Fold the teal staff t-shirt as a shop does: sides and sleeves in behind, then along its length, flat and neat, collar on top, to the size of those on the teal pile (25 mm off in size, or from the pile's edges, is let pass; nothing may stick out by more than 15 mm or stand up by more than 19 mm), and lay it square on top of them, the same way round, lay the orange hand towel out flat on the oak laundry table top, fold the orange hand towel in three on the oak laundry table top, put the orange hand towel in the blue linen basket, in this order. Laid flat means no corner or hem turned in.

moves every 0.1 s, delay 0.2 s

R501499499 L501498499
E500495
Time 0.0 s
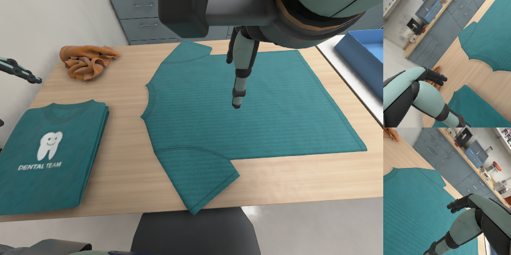C562 R516537292500600500507500600081t513490603i518589604m503590605e589491269 L418543287500600500493500400081t513510603i518411604m503410605e364534223 E505545

E500484
E500466
E500445
E500424
E500404
E500385
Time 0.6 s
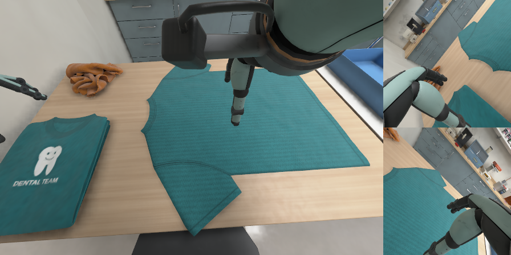C555 R516540290500600500507500600081t513490603i518589604m503590605e589493267 L418545285500600500493500400081t513510603i518411604m503410605e364536221 E505538

E500368
E500353
E500340
E550381
E609432
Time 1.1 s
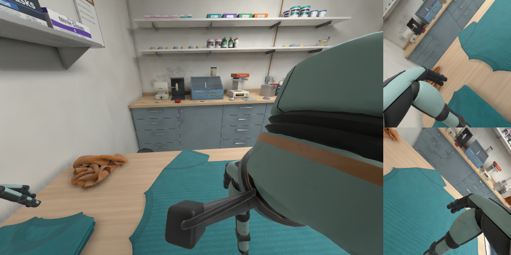C518 R515554284500600500507500600081t513490603i518589604m503590605e589507261 L418559280500600500493500400081t513510603i518411604m503410605e364550216 E505501

E656474
E676492
E643535
E586591
E537634
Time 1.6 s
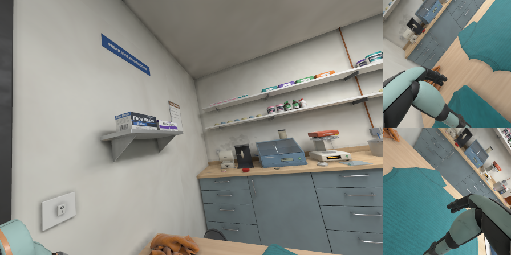C492 R542565269500600500558500581081t513490603i518589604m503590605e592518211 L456570316500600500442500419081t513510603i518411604m503410605e377561290 E537477

E512650
E504646
E501634
E500618
E500601
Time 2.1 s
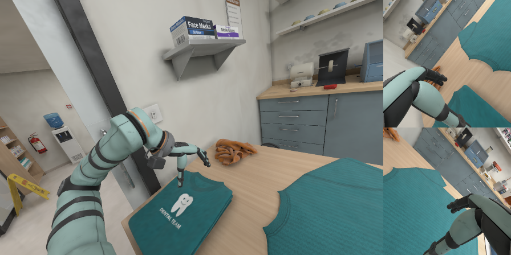C523 R555551253500600500579500561081t513490603i518589604m503590605e586505183 L486557323500600500421500439081t513510603i518411604m503410605e403548321 E554514

E500581
E500559
E500537
hold
hold
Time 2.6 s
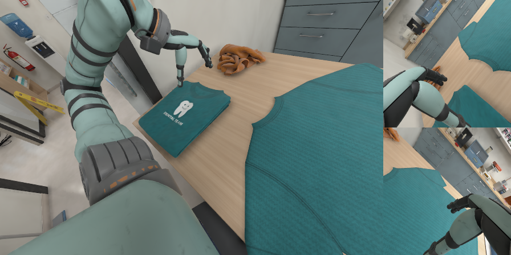C553 R558540259500600500579500561081t513490603i518589604m503590605e589494189 L489546329500600500421500439081t513510603i518411604m503410605e406536326 E554545

hold
hold
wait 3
E500496
E500486
E500471
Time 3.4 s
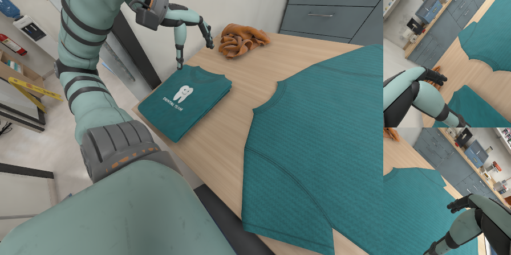C556 R558539260500600500579500561081t513490603i518589604m503590605e590493190 L489545330500600500421500439081t513510603i518411604m503410605e406535327 E554549

E500453
E500435
E500417
E500400
E500384
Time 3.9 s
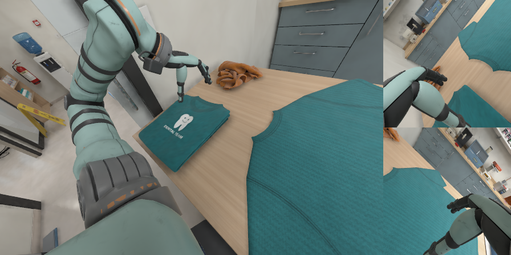C544 R557543257500600500579500561081t513490603i518589604m503590605e589497186 L488549327500600500421500439081t513510603i518411604m503410605e405539324 E554536

E500369
E500355
E500344
E453380
E395431
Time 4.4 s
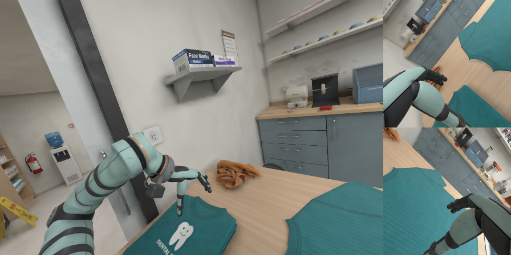C506 R553558253500600500579500561081t513490603i518589604m503590605e584512183 L485564323500600500421500439081t513510603i518411604m503410605e401555321 E554496

E347472
E323491
E314497
E312499
E313500
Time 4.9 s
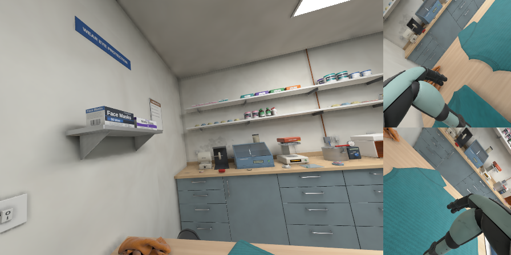C494 R526564281500600500527500596081t513490603i518589604m503590605e593517244 L429570296500600500473500404081t513510603i518411604m503410605e364560244 E517477

E316500
E352531
E411582
E461622
E487637
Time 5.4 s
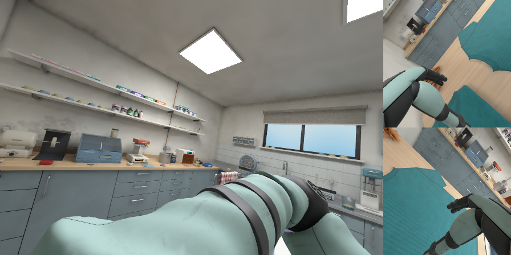C495 R474563281500600500439500580081t513490603i518589604m503590605e545517313 L404569213500600500561500420081t513510603i518411604m503410605e406560130 E462481

E496634
E499623
E500608
E500592
E500574
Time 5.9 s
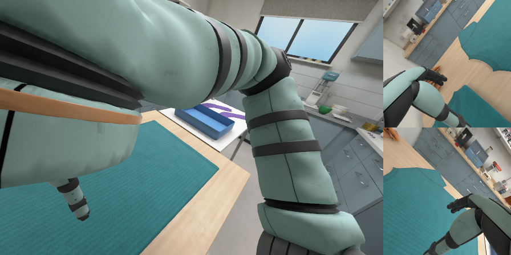C534 R467547279500600500433500574081t513490603i518589604m503590605e534501316 L402553205500600500567500426081t513510603i518411604m503410605e412544122 E457522

E500556
E500537
hold
hold
hold
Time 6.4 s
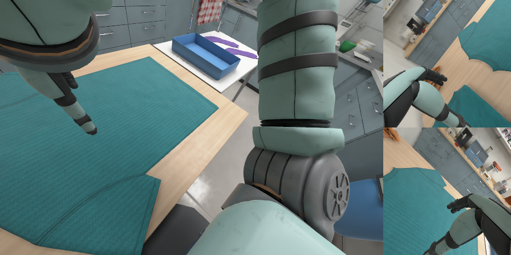C553 R465540283500600500433500574081t513490603i518589604m503590605e532494320 L401546209500600500567500426081t513510603i518411604m503410605e410537126 E457542

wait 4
E505502
E526509
E557519
E590530
E612538
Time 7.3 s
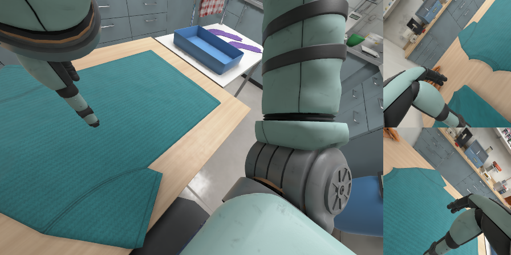C555 R467540285500600500435500576081t513490603i518589604m503590605e535493320 L400545213500600500565500424081t513510603i518411604m503410605e407536130 E459544

E619540
E608536
E580526
hold
hold
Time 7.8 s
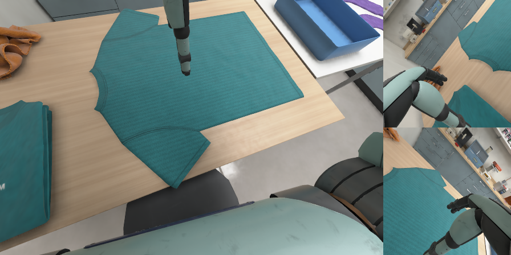C571 R500535297500600500484500599081t513490603i518589604m503590605e577489292 L406541270500600500516500401081t513510603i518411604m503410605e369532196 E491554

hold
hold
hold
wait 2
B499499500
B497495501
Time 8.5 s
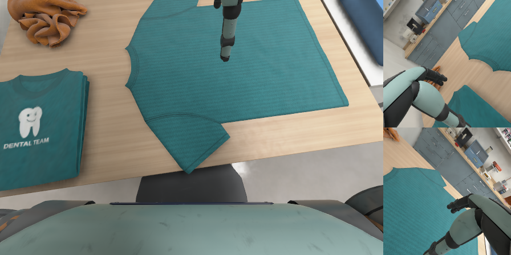C575 R510534298500600500499500600081t513490603i518589604m503590605e586488281 L413540285500600500501500400081t513510603i518411604m503410605e365531217 E500557

B493488502
B489481504
B485474505
B481468506
B478463507
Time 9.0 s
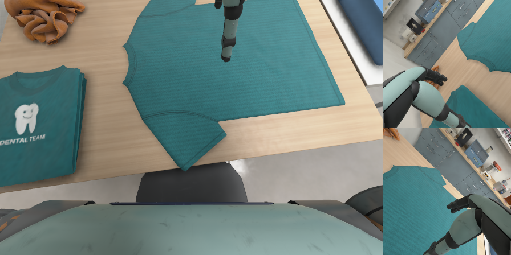C575 R511534297500600500499500600081t513490603i518589604m503590605e587488280 L414540284500600500501500400081t513510603i518411604m503410605e366531216 E500557

B475457507
B473453508
B470449509
B468445510
B467443511
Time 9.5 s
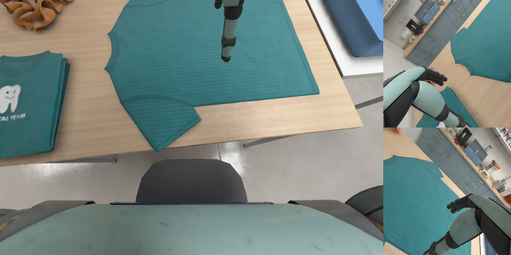C575 R511534297500600500499500600081t513490603i518589604m503590605e586488280 L414540285500600500501500400081t513510603i518411604m503410605e366531217 E500557

B467442511
B466441510
B465441510
B466441511
B467443511
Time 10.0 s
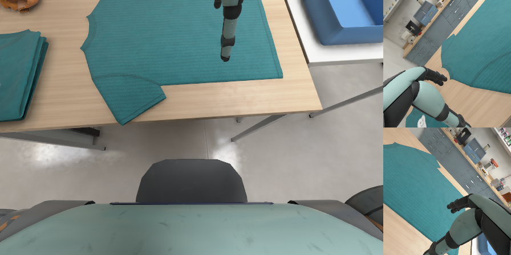C575 R510534298500600500499500600081t513490603i518589604m503590605e586488281 L413540285500600500501500400081t513510603i518411604m503410605e365531217 E500557

B469446510
B471450509
B473454508
B475458507
B479463507
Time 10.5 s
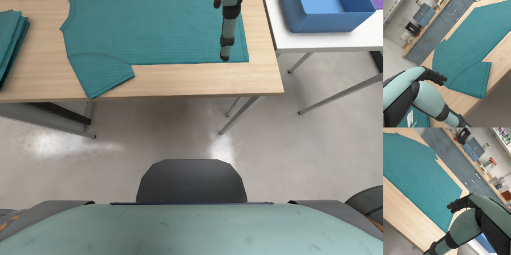C575 R510534298500600500499500600081t513490603i518589604m503590605e587488280 L413540285500600500501500400081t513510603i518411604m503410605e367531215 E500557

B482469506
B486476505
B490482503
B493489502
hold
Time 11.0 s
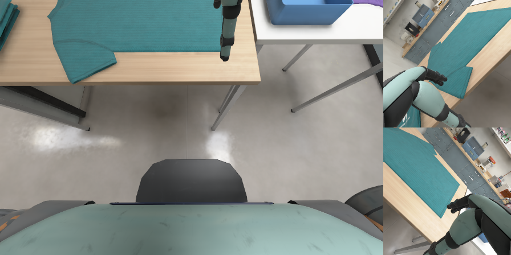C575 R510534298500600500499500600081t513490603i518589604m503590605e584488281 L413540285500600500501500400081t513510603i518411604m503410605e364531217 E500557

hold
hold
hold
hold
hold
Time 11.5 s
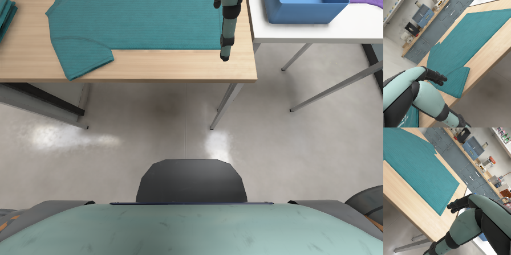C575 R510534298500600500499500600081t513490603i518589604m503590605e586488281 L413540285500600500501500400081t513510603i518411604m503410605e366531217 E500557

E504492
E515469
E527441
E534424
E531429
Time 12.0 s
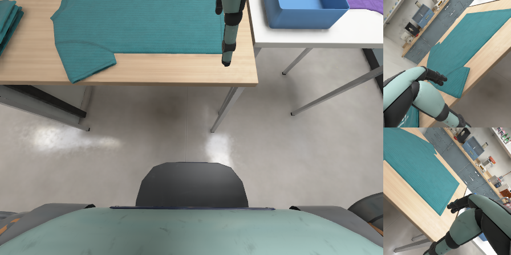C572 R512535297500600500501500600081t513490603i518589604m503590605e586489278 L414541286500600500499500400081t513510603i518411604m503410605e365531218 E501555

E521454
hold
hold
hold
hold
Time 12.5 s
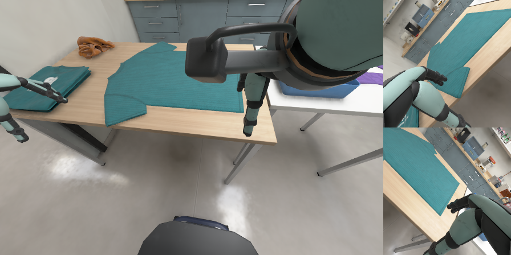C554 R520540289500600500514500599081t513490603i518589604m503590605e592494261 L422546291500600500486500401081t513510603i518411604m503410605e364536231 E509537

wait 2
R503501504t500503501i500497501m500497500 L500501502t500497501i500503501m500503500
R506503510t500509501i500491501m500491500 L498504507t500492501i500509501m500509500
R509506517t500512501i500489501m500488500 L497506512t500488501i500511501m500512500
R511509522t500512500i500488500m500488500 L497509515t500488500i500512500m500512500
R513512525t500511500i500490500m500488500 L496512518t500489500i500511500m500512500
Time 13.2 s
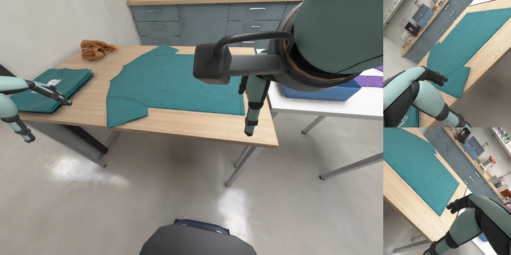C554 R522541291500600500514500599081t513492604i518585605m503586605e593495261 L422547293500600500485500401081t513508604i518414605m503414605e364537232 E509536

R514514528t500511500i500489500m500488500 L495514520t500489500i500511500m500512500
R514516528t500512500i500489500m500488500 L495515520t500488500i500511500m500512500
R513517527i500496500m500499500 L496516519i500504500m500501500
R512517526t500501500i500499500m500499500 L496516519t500499500i500501500m500501500
R512518525t500502500i500498500m500497500 L496516518t500498500i500502500m500503500
